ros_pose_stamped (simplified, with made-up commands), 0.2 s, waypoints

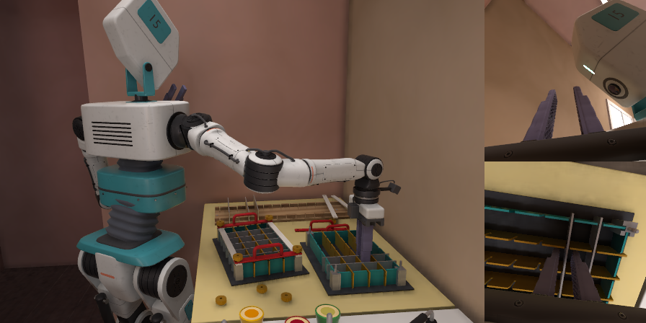R 145 -708 861, -1 0 -100, -84 -55 0, 20. L 233 -26 1330, -14 -65 74, -92 36 14, 30. Base. Camera -838 -883 1347, 85 48 -21, 48 -87 -3
right_pose: {position: {x: 0.1447, y: -0.7077, z: 0.8606}, orientation: {x: 0.880, y: -0.475, z: -0.004, w: 0.000}}
right_gripper: {position: 0.0204}
left_pose: {position: {x: 0.2330, y: -0.0264, z: 1.3295}, orientation: {x: 0.251, y: -0.254, z: 0.507, w: 0.784}}
left_gripper: {position: 0.0301}
base: {forward: 0.0000, left: 0.0000, turn_left: 0.000}

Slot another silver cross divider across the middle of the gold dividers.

right_pose: {position: {x: 0.1446, y: -0.7077, z: 0.8756}, orientation: {x: 0.880, y: -0.475, z: -0.004, w: 0.000}}
